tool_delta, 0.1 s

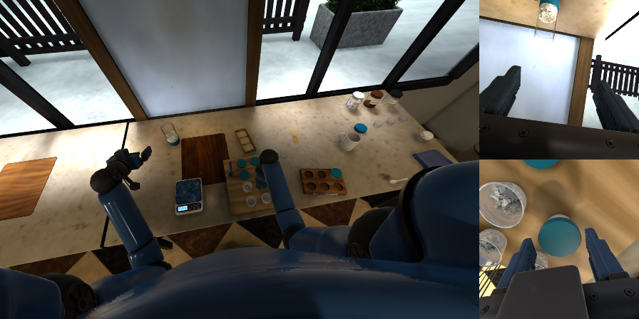R 120 821 389, 0 100 0, 57 0 82, 66. L -422 581 408, -15 53 83, -98 0 -18, 94. Base. Head -10 57. Camera 894, 0 84 54, 100 0 0

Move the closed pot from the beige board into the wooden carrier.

R500500506500500500500 L500500500 B500500500 E500500
